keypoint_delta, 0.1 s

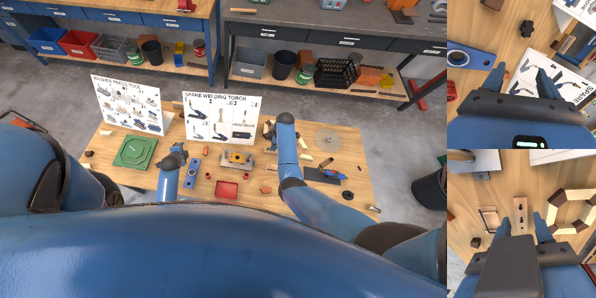R 271 825 430, 0 100 0, 5 0 100, 50. L -213 786 371, -2 77 64, -19 -63 75, 65. Base. Camera 923, 0 90 44, 100 0 0

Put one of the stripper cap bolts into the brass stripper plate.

R500502500500500501500500501 L500500500500500500500500500 B500500500
